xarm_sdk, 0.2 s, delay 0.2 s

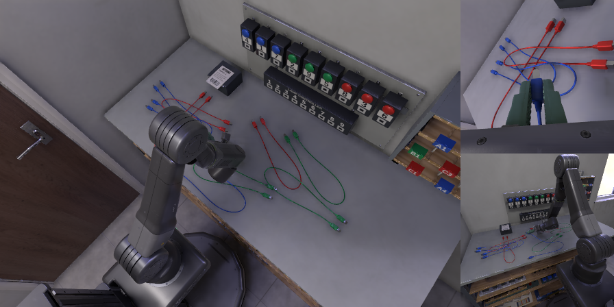R 513 201 124, 40 82 -40, 59 -57 -57, 13. Base. Camera 229 -345 1145, 25 37 -90, 66 -74 -12
arm.set_servo_cartesian([512.6, 200.7, 124.3, -125.4, -45.8, 1.0])
arm.set_gripper_position(100)
base.move(0.0, 0.0, 0.0)

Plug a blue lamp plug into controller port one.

arm.set_servo_cartesian([627.2, 168.1, 105.6, -109.8, -31.7, -27.8])
arm.set_gripper_position(0)
base.move(-0.1, 0.1, 0.0)
